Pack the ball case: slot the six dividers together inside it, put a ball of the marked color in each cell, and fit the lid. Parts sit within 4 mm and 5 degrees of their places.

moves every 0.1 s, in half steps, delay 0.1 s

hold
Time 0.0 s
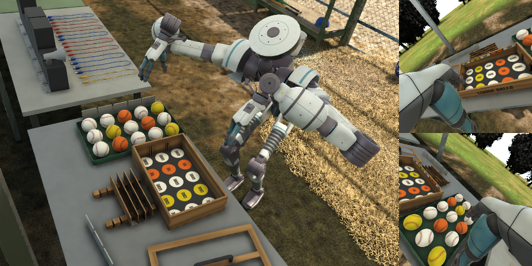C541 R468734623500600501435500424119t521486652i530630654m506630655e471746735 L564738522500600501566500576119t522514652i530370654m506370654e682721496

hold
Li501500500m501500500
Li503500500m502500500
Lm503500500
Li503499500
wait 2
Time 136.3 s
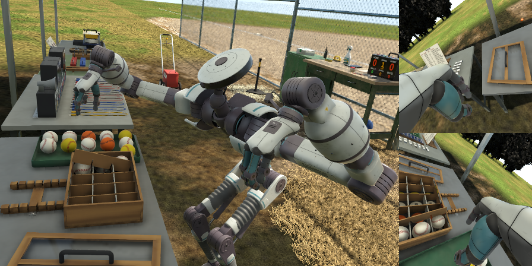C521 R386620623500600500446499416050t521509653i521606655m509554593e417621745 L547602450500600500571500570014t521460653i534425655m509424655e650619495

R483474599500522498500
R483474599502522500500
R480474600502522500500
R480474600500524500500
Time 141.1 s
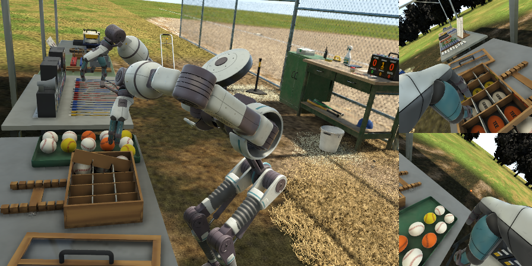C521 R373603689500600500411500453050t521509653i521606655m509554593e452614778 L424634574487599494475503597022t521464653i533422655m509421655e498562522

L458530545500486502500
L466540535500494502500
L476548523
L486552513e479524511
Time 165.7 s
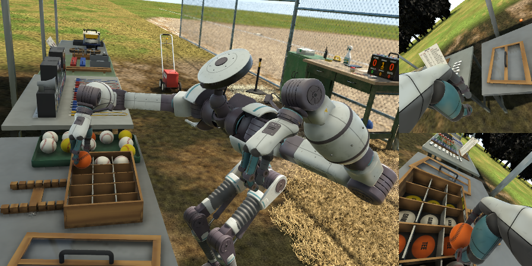C521 R397655568500600500484500401043t521514653i521600654m509556579e399633704 L546602450500600500572500569014t521460654i534425655m509425655e650619495

hold
R500498502
hold
R500500500
hold
R500502498
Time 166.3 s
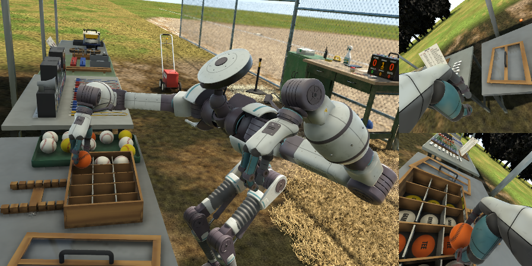C521 R396655568500600500484500401043t521514653i521600654m509556579e399633704 L546602450500600500572500569014t521460654i534425655m509425655e650619495

R501518496
R503536495
R503544495e503514505
R500538498e503508505
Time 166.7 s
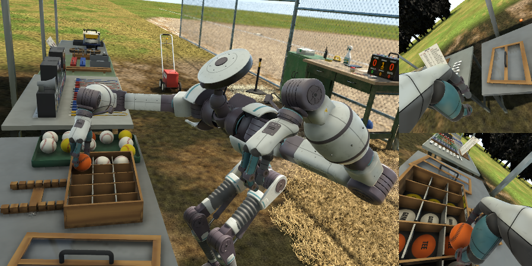C521 R397660567500600500484500401043t521514653i521600654m509556579e399636704 L546602450500600500572500569014t521460654i534425655m509425655e650619495

R500524500
hold
hold
hold
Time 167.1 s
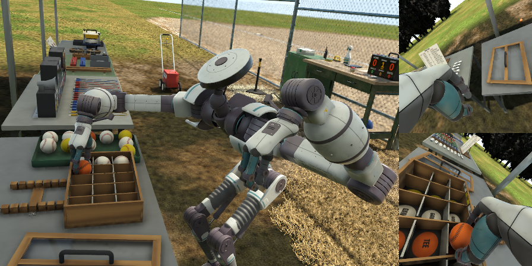C521 R397665567500600500484500401043t521514653i521600654m509556579e399636705 L546602450500600500572500569014t521460654i534425655m509425655e650619495

hold
hold
R500498500
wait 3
Rt501506500i501494500
Rt500499500i500499500
Ri500501500
hold
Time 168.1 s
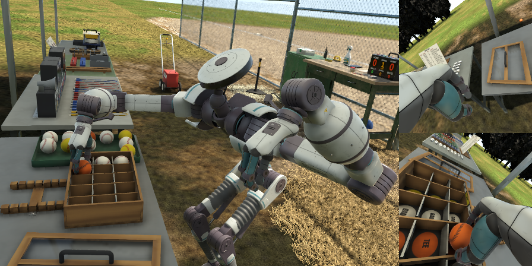C521 R397664567500600500484500401045t521513653i521601655m509556579e399636705 L546602450500600500572500569014t521460654i534425655m509425655e650619495

Rt500499500i500502500m500500501
Rt500496500i500505500m500499507
Rm500498509
Rt500498500m500498509
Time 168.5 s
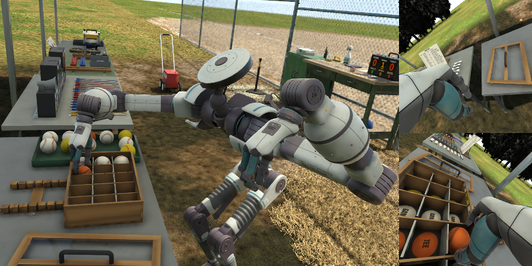C521 R397664567500600500484500401049t521510653i521605655m509554585e399636705 L546602450500600500572500569014t521460654i534425655m509425655e650619495

Rm500500507
Rm500501505
hold
R500498500
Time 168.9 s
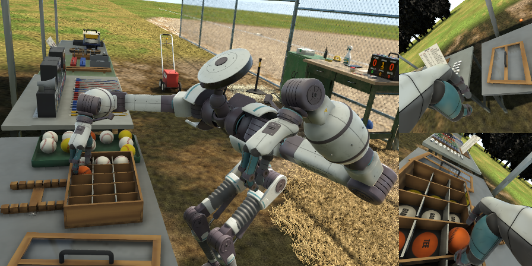C521 R397664567500600500484500401050t521510653i521606654m509554592e399636705 L546602450500600500572500569014t521460654i534425655m509425655e650619495

R500484500
R500460500
R499446512500502500500
R494448531500506500500
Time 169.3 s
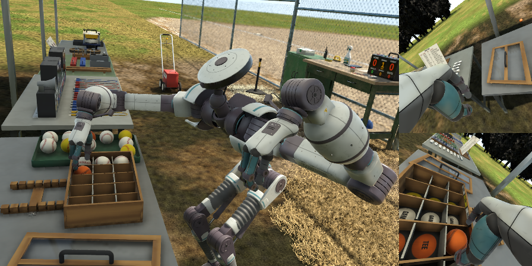C521 R397657568500600500484500401050t521510653i521606654m509554592e399634704 L546603450500600500572500569014t521460654i534425655m509425655e650619495

R487462559500510500500
R479482581500516500500
R478496595500518498500
R477502599500520498500e538484594
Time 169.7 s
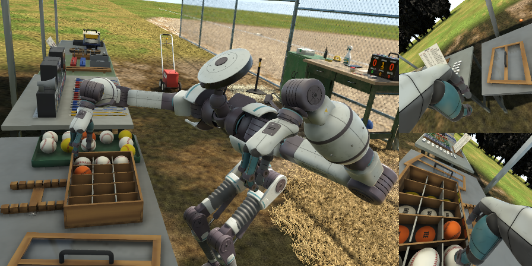C521 R393652584500600500473500404050t521510653i521606654m509554592e403631719 L546602450500600500572500569014t521460654i534425655m509425655e650619495

R476500601502520500500e543480598
R478498602502520500500
R476500601500520500500
R476500601500520500500
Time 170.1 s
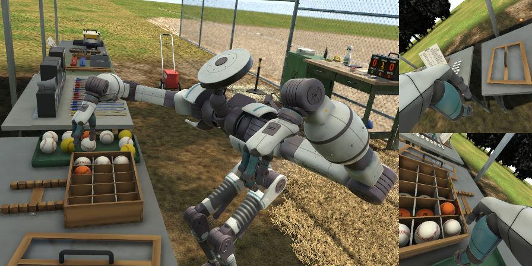C521 R388652606500600500459499409050t521510653i521606654m509554592e414627740 L546603450500600500572500569014t521460654i534425655m509425655e650619495

R477500604500520498500
R476498601500520498500
R476500601502520500500
R476502601502520500500
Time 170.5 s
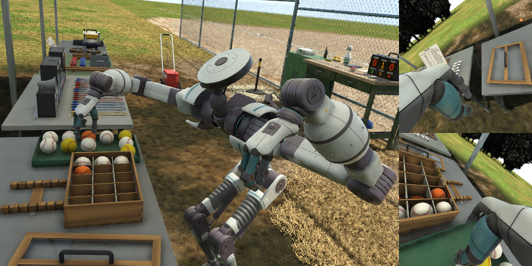C521 R382652628500600500446500416050t521510653i521606654m509554592e428622758 L546602450500600500572500569014t521460654i534425655m509425655e650619495

R476500601500520500500
R476498603500520500500
R478498602500520500500
R478500600502520500500e568480548
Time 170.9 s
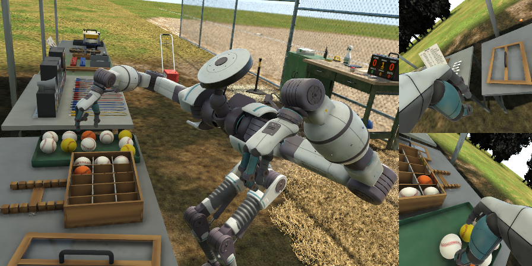C521 R377652650500600499433499425050t521510653i521606654m509554592e444616773 L546602450500600500572500569014t521460654i534425655m509425655e650619495

R480504588502518500500
R482510572500516500500
R489524551500510498500
R493538529
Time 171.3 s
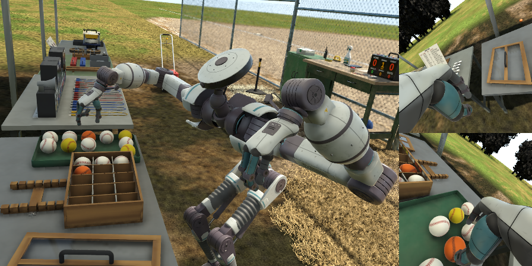C521 R373655666500600499425500433050t521510653i521606654m509554592e456613780 L546602450500600500572500569014t521460654i534425655m509425655e650619495

R497534514502502500500
R499518506
hold
hold
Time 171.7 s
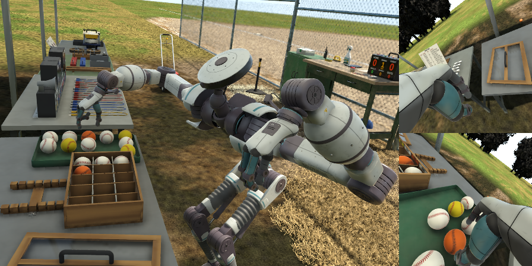C521 R373659668500600500425500434050t521510653i521606654m509554592e457612781 L546602450500600500572500569014t521460654i534425655m509425655e650619495

R499518498500498500500
R499538498
R499548498
R499546498
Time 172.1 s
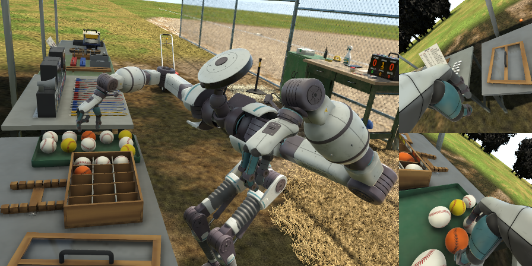C521 R373666668500600500425500433050t521510653i521606654m509554592e457612780 L546602450500600500572500569014t521460654i534425655m509425655e650619495

R500542498
R500534500
R500520500500500502500
hold
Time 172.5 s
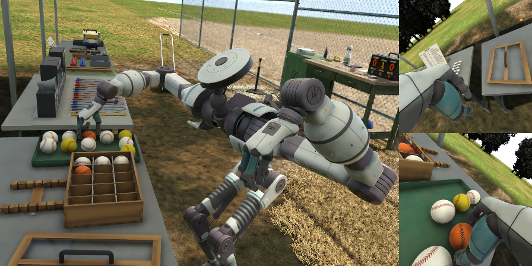C521 R372673667500600500425500433050t521510653i521606654m509554592e457612780 L546602450500600500572500569014t521460654i534425655m509425655e650619495

hold
Rt500503500i500498500
Rt500506500i500495500
Ri500495500
Rt500505500i500495500
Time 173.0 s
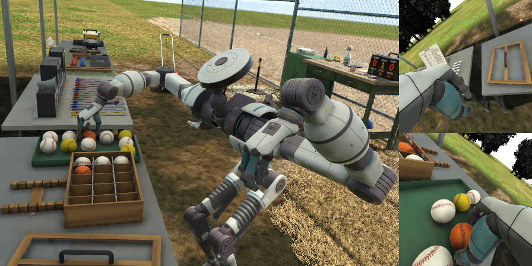C521 R372673667500600500425500433045t521513653i521603654m509554592e457611780 L546602450500600500572500569014t521460654i534425655m509425655e650619495

Rt500502500i500497500
Rt501506500i501493500m500500498
Rt501511500i502489500m500499496
Rt501512499i502488499
Rt500513499i501488499m500500496
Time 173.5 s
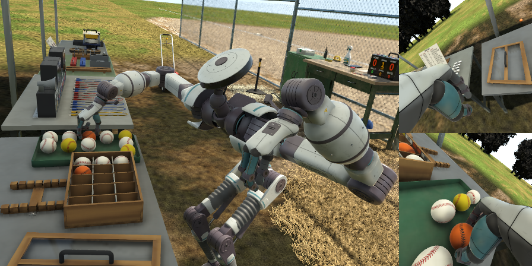C521 R372673667500600500425500433042t522515653i522601655m509554590e457611780 L546602450500600500572500569014t521460654i534425655m509425655e650619495

Rm500500496
Ri501488499m500500496
Rm500500496
hold
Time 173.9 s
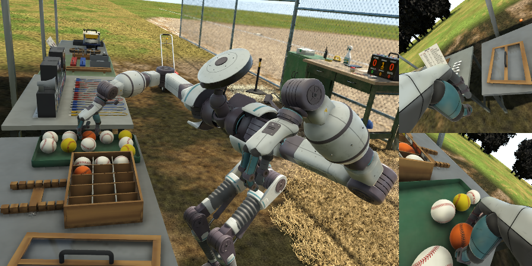C521 R372673667500600500425500433042t521515653i521601654m509554585e457611780 L546602450500600500572500569014t521460654i534425655m509425655e650619495

R500496500m500500496
R500470500e500508500
R500440498
R503414495t501513499m500501498
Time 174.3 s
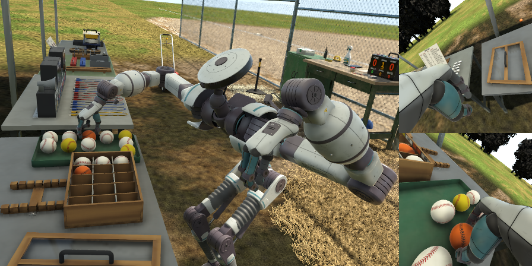C521 R372669667499600500425500433042t521515653i522601655m509554581e457612780 L546603450500600500572500569014t521460654i534425655m509425655e650619495

R508402484
R520414456
R533438428
R540470409
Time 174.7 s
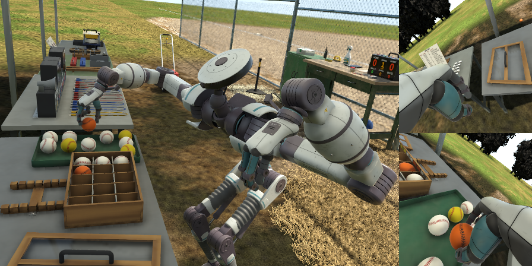C521 R376650661499600500425499433042t521515653i522601655m509555579e450614777 L546602450500600500572500569014t521460654i534425655m509425655e650619495

R544492400500500498500
R547500398
R547500398
R547500398e419526428
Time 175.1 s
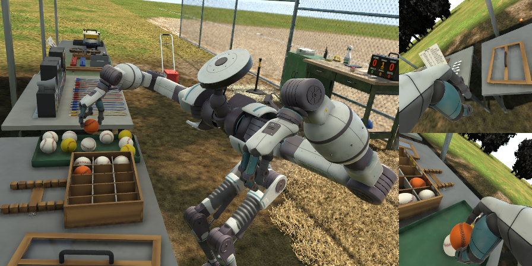C521 R385648640500600500425500434042t521515653i522601655m509555579e434620764 L546602450500600500572500569014t521460654i534425655m509425655e650619495

R547500398e421518420
R547498398e423520414
R546500400e424524402
R546502400e428520395
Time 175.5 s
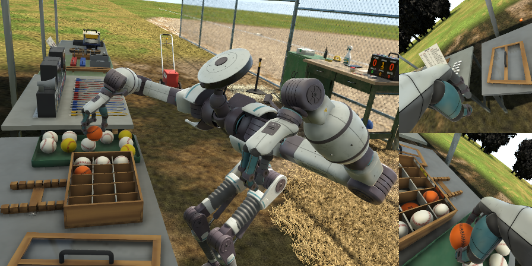C521 R396648618500600500425500434042t521515653i522601655m509555579e417625745 L546602450500600500572500569014t521460654i534425655m509425655e650619495

R547500398e433514392
R547498398
R546500400
R546502400
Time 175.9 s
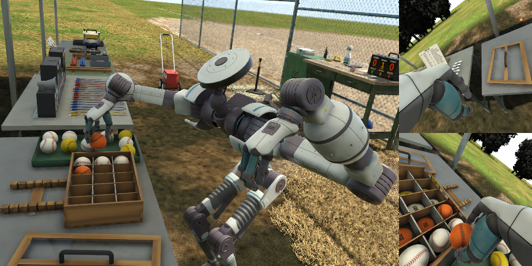C521 R406648596500600500425500434042t521515653i522601655m509555579e403628720 L546602450500600500572500569014t521460654i534425655m509425655e650619495

R545504404
R537516419
R528530439500500500500e484510432
R518546463
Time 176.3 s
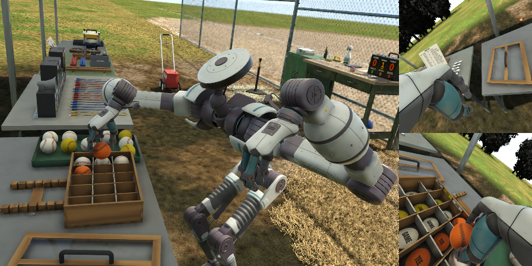C521 R415651577500600500425500434042t521515653i522601655m509555579e397630699 L546603450500600500572500569014t521460654i534425655m509425655e650619495

R509556480
R504558493
R502550499
R502528500
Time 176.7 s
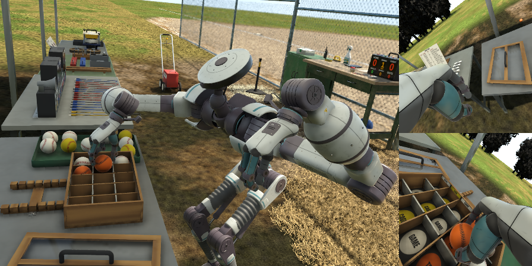C521 R417662573500600500425500434042t521515653i522601655m509555579e398636697 L546602450500600500572500569014t521460654i534425655m509425655e650619495

R502510500
R500500502
hold
hold
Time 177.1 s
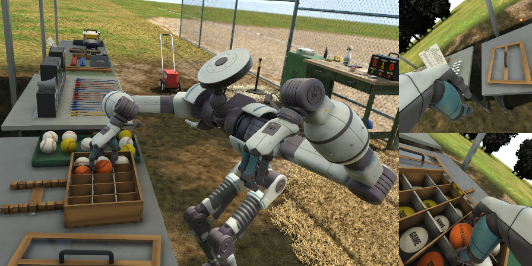C521 R417665573500600500425500434042t521515653i522601655m509555579e398637698 L546602450500600500572500569014t521460654i534425655m509425655e650619495

hold
R498498500
R496496499t501510500i500491500m500501500
Rt500503500i500497500m500501500
Rt500499500i500501500m500499500
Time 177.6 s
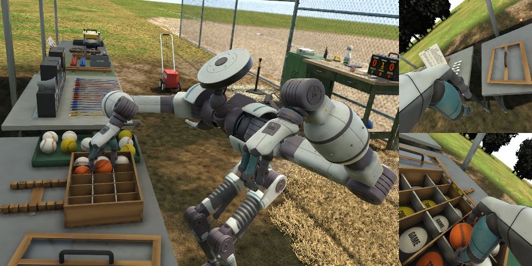C521 R416664573500600500425500434043t521515653i521601655m509555579e398636698 L546602450500600500572500569014t521460654i534425655m509425655e650619495

Rm500499500
Rt500499500i500501500
Rt500497500i500503500m500500505
Rt500496500i500504500m500500507
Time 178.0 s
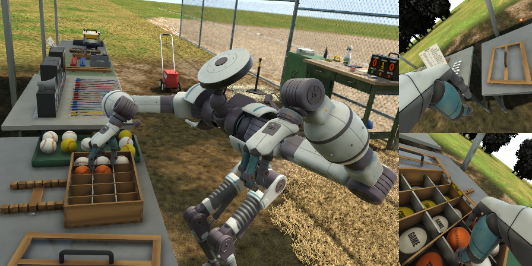C521 R416664573500600500425500434044t521514653i521602655m509555579e398636698 L546602450500600500572500569014t521460654i534425655m509425655e650619495

Rm500500510
Rm500500508
Rm500500506
hold
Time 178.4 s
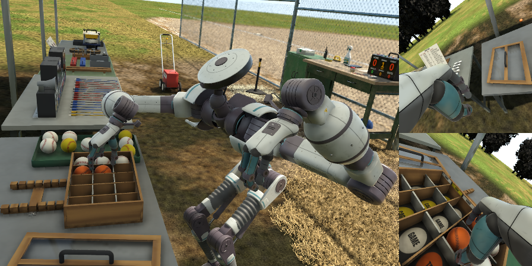C521 R416664573500600500425500434049t521510653i521606655m509554590e398636698 L546602450500600500572500569014t521460654i534425655m509425655e650619495

Rm500500502
R500494502
R500470502
R496448507
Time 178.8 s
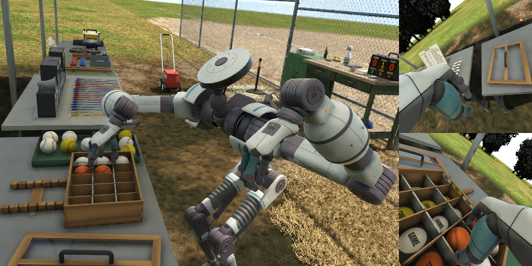C521 R416662573500600500425500434049t521510653i521606655m509554593e398635698 L546602450500600500572500569014t521460654i534425655m509425655e650619495

R483444535500498500500
R466458568500496498500
R454476589500494500500
R450492597500494500500
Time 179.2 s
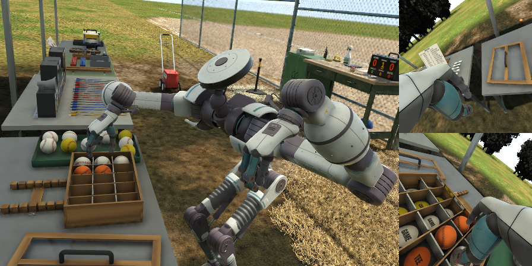C521 R410653586500600500427500432049t521510653i521606655m509554593e401631712 L546603450500600500572500569014t521460654i534425655m509425655e650619495

R450498599500494500500e550484628
R450500597500492498500
R452500599500492498500
R450500599500494500500
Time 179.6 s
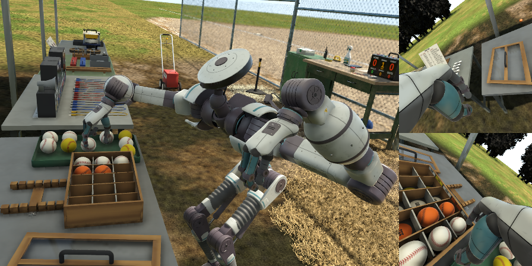C521 R399653607500600500431500428049t521510653i521606655m509554593e413627739 L546603450500600500572500569014t521460654i534425655m509425655e650619495

R450498599500494500500
R450500599500494500500
R450500597500494500500
R451500595500494500500
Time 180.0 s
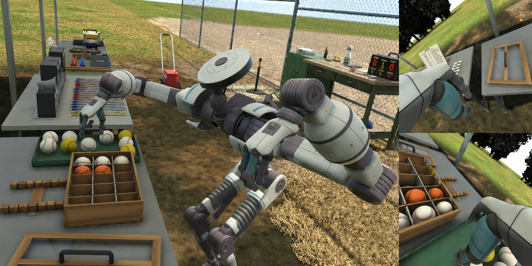C521 R388652628500600500435500424049t521510653i521606655m509554593e428623759 L546602450500600500572500569014t521460654i534425655m509425655e650619495

R455506588500494500500
R462514575500496500500
R475530549500498500500
R485540527
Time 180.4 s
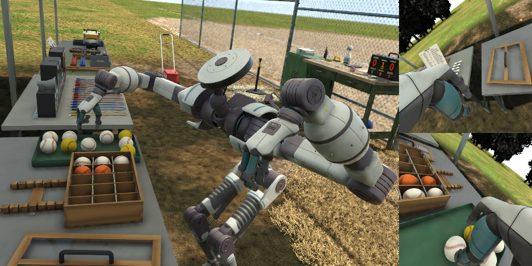C521 R380656644500600500437500422049t521510653i521606655m509554593e440618770 L546602450500600500572500569014t521460654i534425655m509425655e650619495

R496530509
R500510502
hold
hold
R500518500
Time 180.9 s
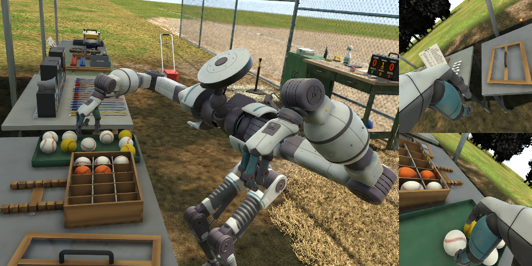C521 R379660645500600500437500422049t521510653i521606655m509554593e442617771 L546602450500600500572500569014t521460654i534425655m509425655e650619495

R500538500
R500548500
R500546500
R500542500
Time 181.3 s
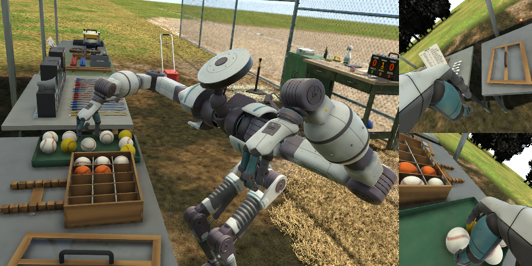C521 R379667645500600500437500422049t521510653i521606655m509554593e442617771 L546602450500600500572500569014t521460654i534425655m509425655e650619495

R500534500
R500520500
hold
hold
